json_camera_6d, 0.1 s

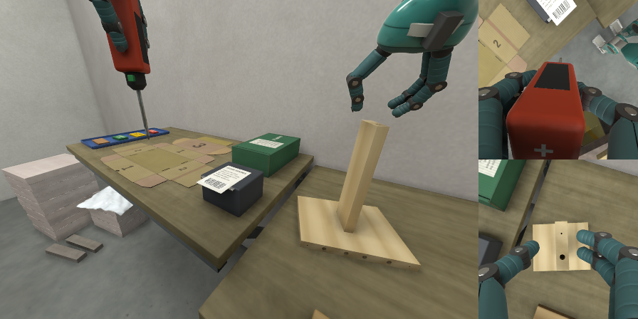R 246 -99 301, 12 62 77, 97 10 -23, 43, tips 0 -31 146, 12 29 146, -12 30 147. L -173 -178 261, 3 91 41, 15 40 -90, 35, tips 0 23 143, 12 -29 147, -12 -29 147. Base. Head 36 22. Camera 1068, 0 -93 -38
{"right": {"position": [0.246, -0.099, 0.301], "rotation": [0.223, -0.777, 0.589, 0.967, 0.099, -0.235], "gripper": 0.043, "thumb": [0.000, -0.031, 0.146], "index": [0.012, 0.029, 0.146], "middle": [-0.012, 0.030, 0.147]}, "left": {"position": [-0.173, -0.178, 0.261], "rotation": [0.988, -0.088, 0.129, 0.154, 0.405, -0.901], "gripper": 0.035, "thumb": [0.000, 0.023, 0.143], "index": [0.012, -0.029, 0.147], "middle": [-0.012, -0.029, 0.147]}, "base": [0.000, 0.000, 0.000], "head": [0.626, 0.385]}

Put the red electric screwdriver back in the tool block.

{"right": {"position": [0.246, -0.100, 0.301], "rotation": [0.230, -0.775, 0.588, 0.965, 0.103, -0.242], "gripper": 0.043, "thumb": [0.000, -0.031, 0.146], "index": [0.012, 0.029, 0.146], "middle": [-0.012, 0.030, 0.147]}, "left": {"position": [-0.173, -0.179, 0.261], "rotation": [0.988, -0.089, 0.129, 0.154, 0.405, -0.901], "gripper": 0.020, "thumb": [0.000, -0.020, 0.114], "index": [0.012, 0.010, 0.130], "middle": [-0.012, 0.011, 0.129]}, "base": [0.000, 0.000, 0.000], "head": [0.626, 0.385]}
